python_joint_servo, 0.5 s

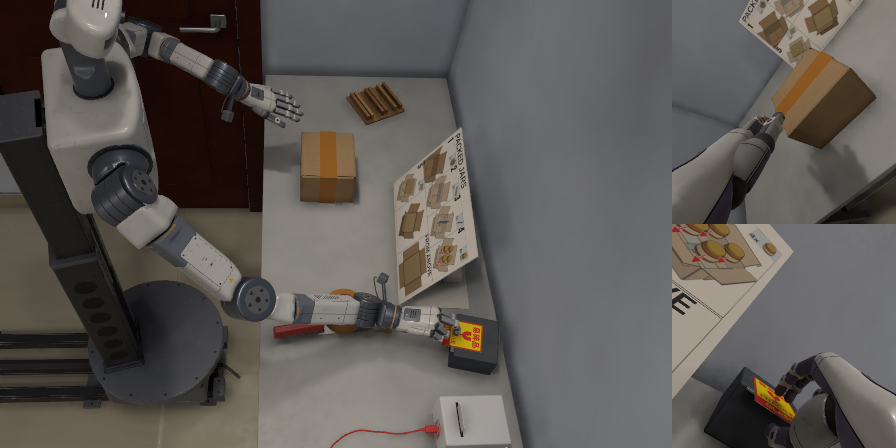R joints 39 30 -49 38 109 35 -46, 748 -487 80, 67 -35 -66, 58 -31 75, 31, tips 15 24 125, 23 70 125, 6 70 125, -10 40 66, -21 39 60. L joints 21 54 -43 132 19 -82 38, 449 238 176, 7 26 -96, -97 26 0, 29, tips 55 -104 74, 27 -143 96, 5 -153 102, -17 -145 98, -40 -123 85. Torso joints 811. Base. Camera 172 -1073 1550, 22 54 -81, 95 -29 7
right.servo_j([0.681, 0.531, -0.851, 0.660, 1.904, 0.607, -0.802])
right.gripper.move(0.031)
right.move_thumb(0.015, 0.024, 0.125)
right.move_index(0.023, 0.070, 0.125)
right.move_middle(0.006, 0.070, 0.125)
right.move_ring(-0.010, 0.040, 0.066)
right.move_little(-0.021, 0.039, 0.060)
left.servo_j([0.364, 0.938, -0.745, 2.313, 0.325, -1.433, 0.656])
left.gripper.move(0.029)
left.move_thumb(0.055, -0.104, 0.074)
left.move_index(0.027, -0.143, 0.096)
left.move_middle(0.005, -0.153, 0.102)
left.move_ring(-0.017, -0.145, 0.098)
left.move_little(-0.040, -0.123, 0.085)
torso.move(0.811)
base.move(0.000, 0.000, 0.000)

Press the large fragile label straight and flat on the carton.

right.servo_j([0.680, 0.532, -0.849, 0.666, 1.908, 0.607, -0.808])
right.gripper.move(0.020)
right.move_thumb(0.015, 0.030, 0.125)
right.move_index(0.023, 0.065, 0.125)
right.move_middle(0.006, 0.065, 0.125)
right.move_ring(-0.010, 0.040, 0.067)
left.move_thumb(0.056, -0.104, 0.074)
left.move_ring(-0.017, -0.145, 0.097)
